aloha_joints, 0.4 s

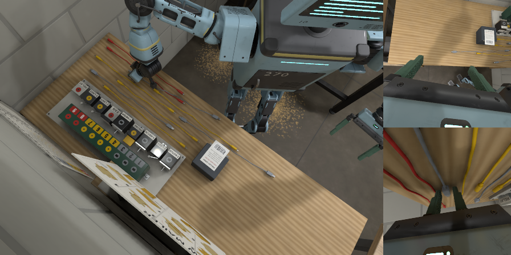R joints 43 116 -108 122 -146 54 -13, -35 -661 16, -33 -52 -79, 85 -53 -1, 28. L joints 111 60 -75 135 -89 72 -147, 384 153 331, 42 -42 -81, -72 -70 -1, 110. Torso joints 499. Base. Camera 630 -435 1140, -33 6 -94, -2 100 7
[1.943, 1.044, -1.305, 2.355, -1.561, 1.263, -2.565, 1.00, 0.755, 2.016, -1.880, 2.132, -2.544, 0.938, -0.221, 0.25, 0.499, 0.000, 0.000, 0.000]

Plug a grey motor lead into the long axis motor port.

[1.944, 1.041, -1.305, 2.355, -1.562, 1.264, -2.562, 1.00, 0.760, 2.003, -1.883, 2.133, -2.545, 0.942, -0.201, 0.00, 0.499, 0.000, 0.000, 0.000]
